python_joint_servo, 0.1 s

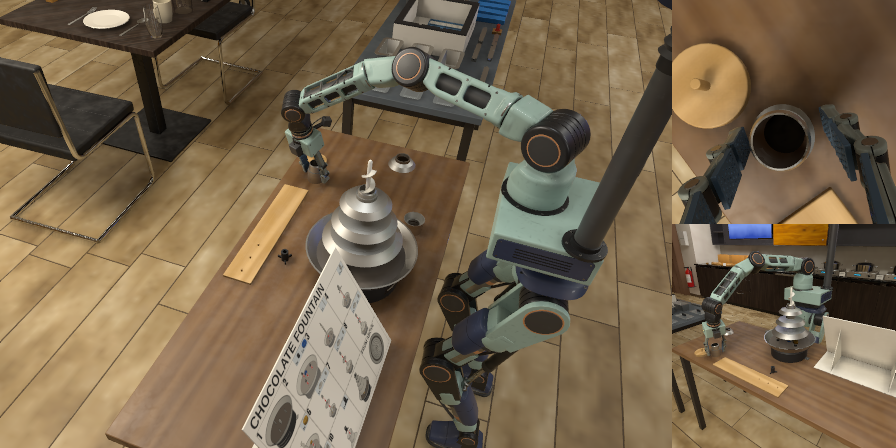R joints 24 81 33 50 -57 67 -54, 643 -195 742, -12 -27 -95, -93 38 0, 68. Torso joints 375. Base. Camera 166 1033 1777, 22 -69 -69, -94 -34 4
arm.servo_j([0.419, 1.418, 0.581, 0.881, -0.988, 1.166, -0.943])
arm.gripper.move(0.068)
torso.move(0.375)
base.move(0.000, 0.000, 0.000)

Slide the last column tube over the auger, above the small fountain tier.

arm.gripper.move(0.028)
